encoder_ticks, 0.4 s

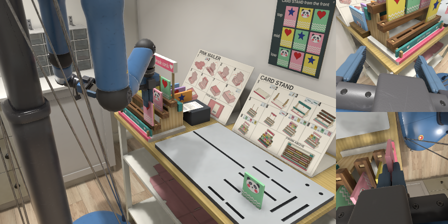R joints -40 -6 113 0 -107 135, 322 -15 182, 0 -1 -100, -100 10 0, 7. L joints 76 4 59 60 -111 -139, 304 376 119, 65 -71 -25, -76 -62 -19, 94. Torso joints 828. Base. Camera -253 -914 666, 54 72 -44, 80 -61 -1
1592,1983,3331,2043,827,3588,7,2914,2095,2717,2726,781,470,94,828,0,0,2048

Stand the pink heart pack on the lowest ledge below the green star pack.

1493,2127,3173,2046,845,3684,4,2914,2096,2716,2726,781,470,94,828,0,0,2048
